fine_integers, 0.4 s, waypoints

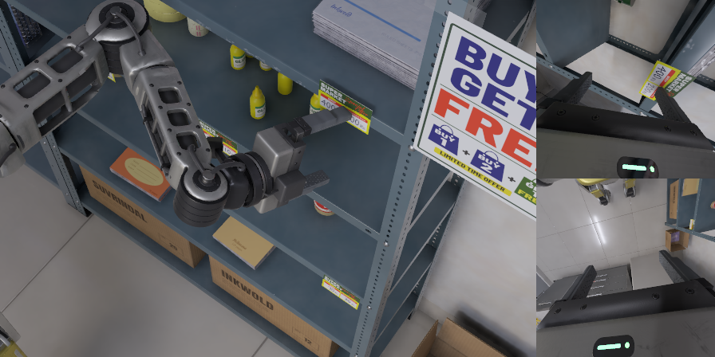R 277 31 1388, 0 0 -100, 0 100 0, 110. L 395 564 1181, 33 89 -32, 0 34 94, 110. Camera 702 21 2221, -29 38 -88, 80 60 0
27698,3056,138769,8,31407,65,11000,39524,56447,118117,2772,23347,16434,11000

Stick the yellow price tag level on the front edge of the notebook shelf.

27799,3383,138775,7,31411,20,11000,39565,56726,117517,2678,23630,16010,11000
